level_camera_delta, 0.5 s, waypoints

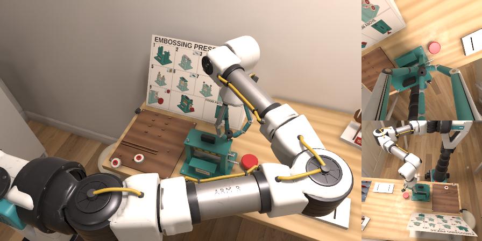R 84 769 610, -8 99 -8, 19 -6 -98, 22, tips 0 -16 199, 16 9 199, -15 9 199. Base. Camera 936, -7 75 66, 100 9 0

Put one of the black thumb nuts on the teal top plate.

R500509500500500500484t500507498i489495496m513493495 B500500500
